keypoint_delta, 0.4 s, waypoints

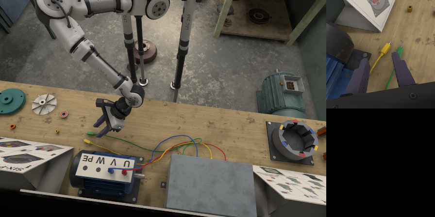R -227 763 294, -69 65 -33, -39 7 92, 38. Camera 854, 4 89 46, 100 -4 0

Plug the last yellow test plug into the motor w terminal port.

R496518498499503504496495503
